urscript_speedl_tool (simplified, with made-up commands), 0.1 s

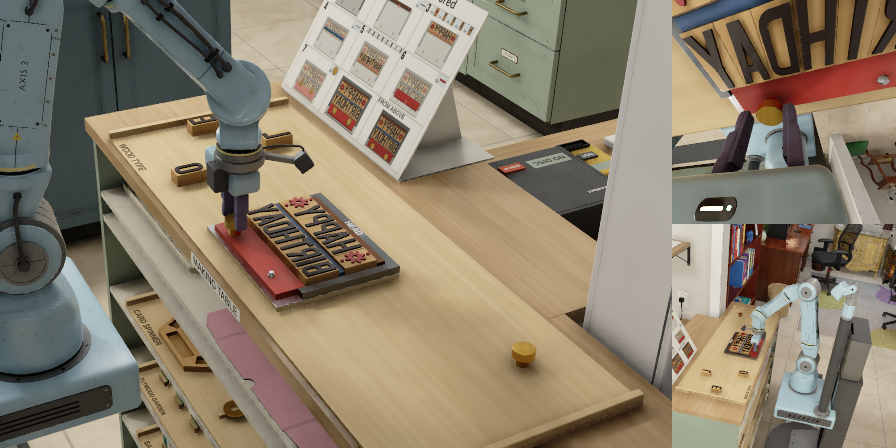R -116 803 1369, -1 100 -1, 46 0 -89, 35. Camera 860, 1 51 86, 100 -3 0

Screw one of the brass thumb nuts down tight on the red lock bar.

speedl(in_tool([0.012, 0.000, 0.000, -0.01, 0.00, -0.57]), a=5)
rq_move(100)
